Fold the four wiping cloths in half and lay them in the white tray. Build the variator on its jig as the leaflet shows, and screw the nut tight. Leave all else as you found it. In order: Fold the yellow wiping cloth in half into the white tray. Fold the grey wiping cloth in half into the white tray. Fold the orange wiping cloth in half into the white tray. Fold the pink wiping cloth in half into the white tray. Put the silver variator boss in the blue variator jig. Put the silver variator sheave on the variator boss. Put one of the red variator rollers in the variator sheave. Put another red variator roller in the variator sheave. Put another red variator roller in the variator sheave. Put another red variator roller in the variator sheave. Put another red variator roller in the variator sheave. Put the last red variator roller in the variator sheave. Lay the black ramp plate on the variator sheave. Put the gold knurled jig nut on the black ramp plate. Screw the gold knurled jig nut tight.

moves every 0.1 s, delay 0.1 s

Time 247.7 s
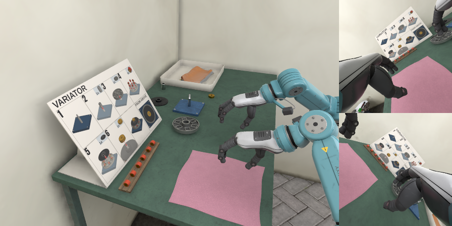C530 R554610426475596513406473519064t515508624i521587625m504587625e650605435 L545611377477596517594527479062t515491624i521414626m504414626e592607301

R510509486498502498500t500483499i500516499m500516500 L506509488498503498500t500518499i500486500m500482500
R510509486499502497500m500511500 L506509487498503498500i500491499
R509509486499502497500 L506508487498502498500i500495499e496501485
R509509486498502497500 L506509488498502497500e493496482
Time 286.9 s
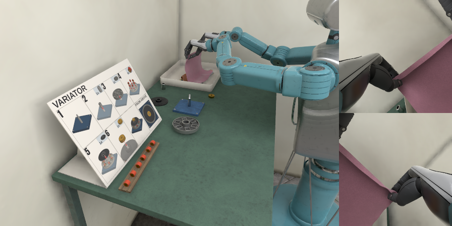C530 R548598623447580528429440538000t516533624i518546624m505545625e655599578 L525598579447580527571559462000t514464624i518452625m504456624e562585484

R494514504501500502500 L494514504501500502500
R494513503 L494514503
R494514503501500501500 L494513503
R495514503 L494514502
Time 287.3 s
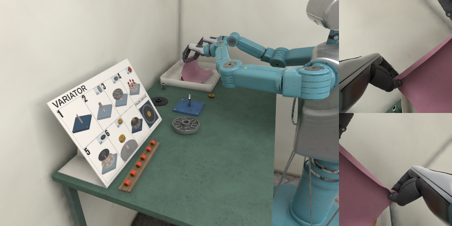C530 R545603625445579528431438537000t516533624i518546624m505545625e653600576 L522603581445579528569562463000t514464624i518452625m504456624e563588484

R496515502 L496515502
R498515501 L498515501
R502514499499500498500 L501514499500501499500e498504498
R505513498499500497500 L504513497499501497500
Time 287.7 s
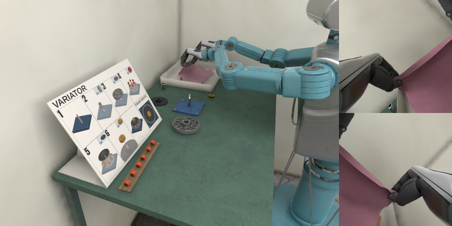C530 R544610626444578529431437537000t516533624i518546624m505545625e652601574 L520610582445579528569562463000t514464624i518453625m504456624e565590485

R507511497498500496500 L507511496498500496500
R509510496498500496500 L509510495498500496500
R511508495498500496500 L510508494498500496500
R512507494498500496500 L511506494498500496500
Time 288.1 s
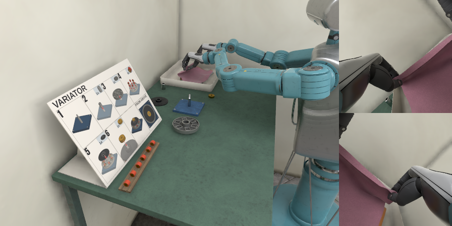C530 R547615624449581527428442538000t516533624i518546624m505545625e654604575 L523615580449582527572558461000t514464624i518452625m504456624e564592484

R512506494497500495500 L512506494497500496500
R512506494497500495500 L512507494497500495500
R512507495497500495500 L511507494498500495500
R511508495498500495500 L511507494498500495500
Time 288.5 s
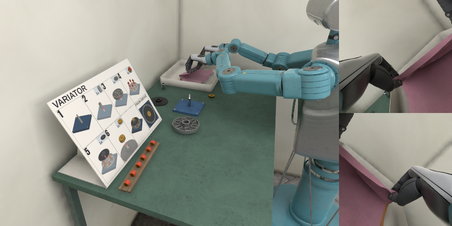C530 R552618621454586524425448540000t516533624i518546624m505545625e658607576 L528618577454586524575552459000t514464624i518452625m504456624e563594482

R510508495498500496500 L510508494497500496500
R510509495498500496500 L509509495498500496500
R509509496498500497500 L508510496498499497500
R506509497499500498500e507502503 L507509497499500498500
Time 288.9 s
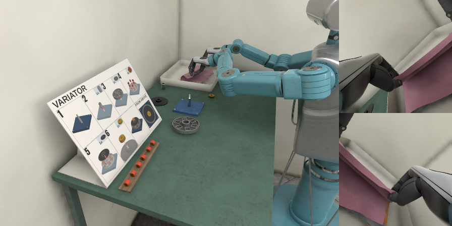C530 R557622619460589521422454542000t516533624i518546624m505545625e661610577 L533621575460589521578545458000t514464624i518452625m504456624e562596481

R505508498 L505507498499500499500
R503505499499500499500 L502505498
R501503499 L501503499
hold
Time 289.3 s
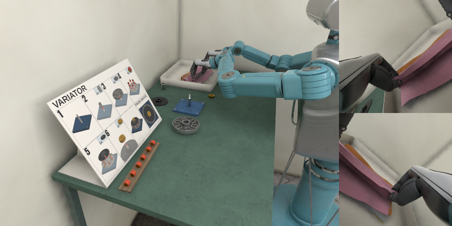C530 R559625618461590520421456543000t516533624i518546624m505545625e664611577 L535624574461590520579543457000t514464624i518452625m504456624e563597481

R500500500
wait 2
R500498501 L500498500
R499495501501500501500 L499495501
R497492502 L497492501501500501500
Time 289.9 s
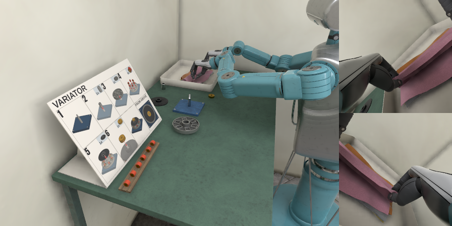C530 R559625618462590520421457543000t516533624i518546624m505545625e663610577 L535625574461590520579543457000t514464624i518452625m504456624e563597480

R496490502501499501500 L496490502e497492500
R495488503501499502500 L495488502501500502500
R495487504501500502500 L494487503501500502500
R494487503502500502500 L493487503501501502500
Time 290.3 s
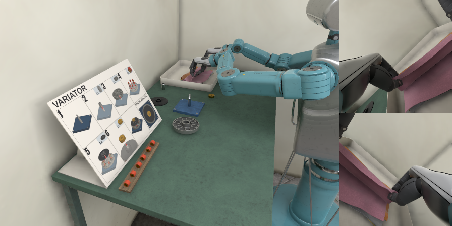C530 R557620619459589521421454542000t516533624i518546624m505545625e662609578 L533620574460589521579545458000t514464624i518452625m504456624e562595481

R493487503502500503500 L493488503502501502500
R493488504502500503500 L493489503502500503500
R492488505501500503500 L492488504501500503500
R491488505501500503500 L491487505501500503500
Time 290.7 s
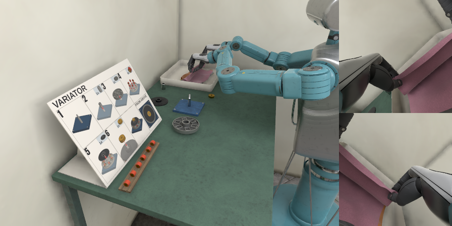C530 R554615620456587523423451540000t516533624i518546624m505545625e660606578 L530615576457587523577549459000t514464624i518452625m504456624e562592481

R491488505502500503500 L490488505502500503500
R491490505502500503500 L490490505502500504500
R490490505502500504500 L490490505502500504500
R489492506502500504500 L489492505502500504500
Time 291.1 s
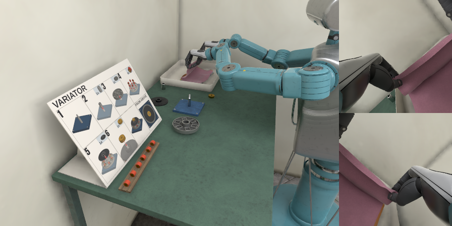C530 R550610623453584525425446539000t516533624i518546624m505545625e656603577 L526610578453585525575553460000t514464624i518452625m504456624e562590483

R489494506503500505500 L489494505503500504500
R488496506503500505500 L488496506503500505500
R487498507503500506500 L486497507503500506500
R487498507503500506500 L486499507503500506500
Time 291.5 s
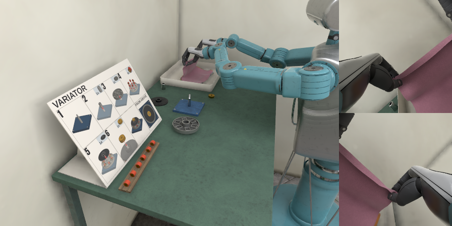C530 R545607625447580528429440537000t516533624i518546624m505545625e652600576 L521607581448581528571559462000t514464624i518453625m504456624e563589484

R487500507502501505500 L488500506502500505500
R489505506502501503500t501514496 L490505505502500504500
R492509504502500502500 L492510504e505499503
R499511501 L498511501e501499500
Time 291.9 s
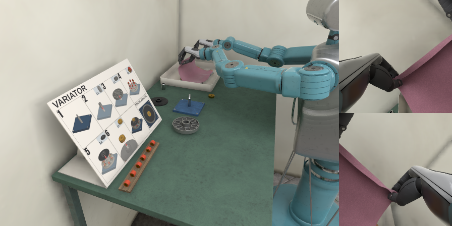C530 R539607628442575531434434535000t516533624i518546624m505545625e647596573 L516607584442576530567565464000t514464624i518453625m504456624e566589487

R505508498499500499500 L505507497500500499500e496501496
R511505495498500497500 L510505494499500497500e492501493
R514503493498500496500 L513504493498500496500e492500492
R515503493498500496500 L514502493497500496500e493500493
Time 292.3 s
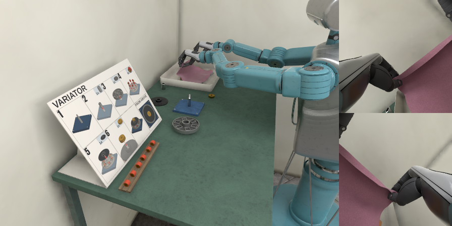C530 R541611627443576530433435535000t516533624i518546624m505545625e649599573 L517611583443576530568564464000t514464624i518453625m504456624e565589486

R514501493498500496500 L514502493497500496500e494500494
R513501494498500496500 L513502493498500496500e495500494
R512502494497500495500 L512502493498500495500
R513503494497500495500 L513503493497500495500
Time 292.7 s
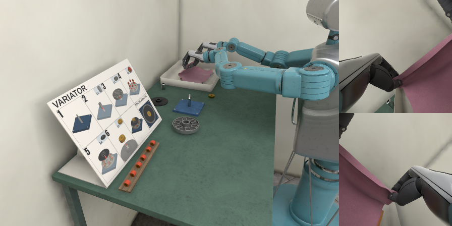C530 R547612624447580528429440538000t516533624i518546624m505545625e655604575 L523612580448580528571559462000t514464624i518453625m504456624e562589483

R513506494497500495500 L512505493497500495500
R512507494498500495500 L511507494497500495500
R511507494498500495500 L511507494498500495500
R511509495498500496500 L511508494498500496500
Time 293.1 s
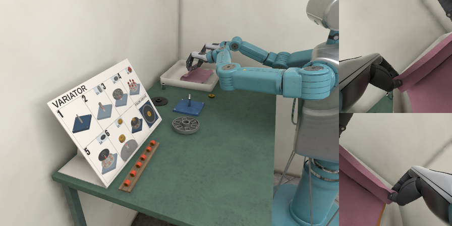C530 R552614621453585525425447540000t516533624i518546624m505545625e659607577 L529614577454585525575552460000t514464624i518453625m504456624e561590482

R510510496498500496500 L510509495498500496500
R509511496498500496500 L508511496498500497500
R508512496498499497500 L507513496498500497500
R506512497498499497500 L506512496498500497500
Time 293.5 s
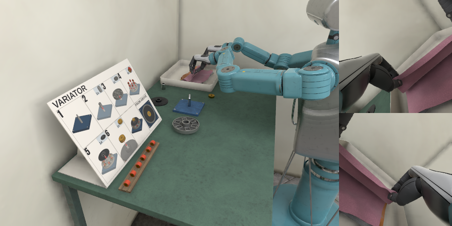C530 R557618619458588523422452541000t516533624i518546624m505545625e662609577 L533618575459588522578547458000t514464624i518452625m504456624e561592481

R504510498499500497500 L504510498498500497500
R502508499499500498500 L502508499
R502506500499500499500 L501506499
R501503500 L501503499500500499500
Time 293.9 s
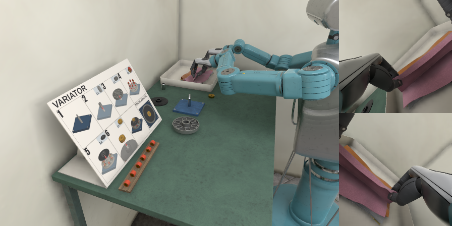C530 R559623618461590520421456542000t516533624i518546624m505545625e663611577 L535623574462590520579543457000t514464624i518452625m504456624e561594480

hold
hold
hold
R498498501 L498498501500500501500
R496495502501500501500 L496495502501500502500
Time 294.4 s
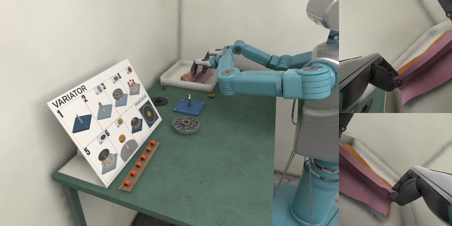C530 R559623618461590520420457542000t516533624i518546624m505545625e663611577 L535624573463591520580542457000t514464624i518452625m504456624e561594480

R494492503502500503500 L493492503501500503500
R493489504502500504500 L492489504502500504500
R492486505501500504500 L491486505502500504500
R491484505501501503500 L491484505502500504500
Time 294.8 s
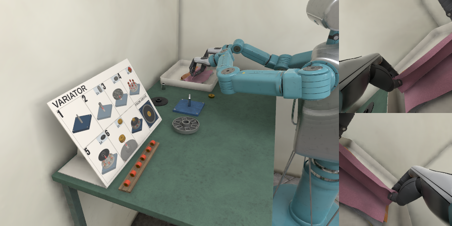C530 R557620619458588522422453541000t516533624i518546624m505545625e662610577 L533620575459589521578546458000t514464624i518452625m504456624e561593481

R492483504502501503500 L492483504502500503500e498489502
R494483503502500503500 L494483502501500503500
R496483502 L496482501
R498482501 L498482501
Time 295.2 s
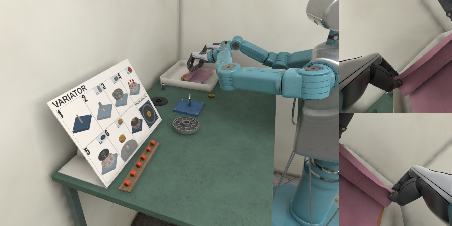C530 R553613621455586524424449541000t516533624i518546624m505545625e658606577 L529613577454586523576551459000t514464624i518452625m504456624e561589482

R500481500 L500481500
R501481500 L501481499
R502480500500500499500 L501480499500500499500
R502479499499500498500 L501479499
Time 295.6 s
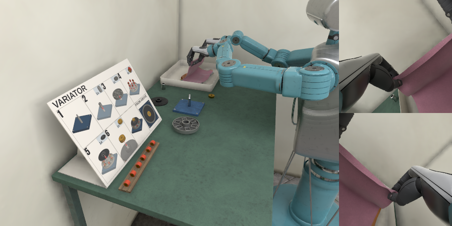C530 R553605621454586524425448540000t516533624i518546624m505545625e657603578 L529605577454586523575552459000t514464624i518452625m504456624e561585482

R502480499 L502480499499500499500
R502481499499500499500e499486504 L502481499499500499500
R503481499499500499500 L503482499499500498500
R504482498 L504482498
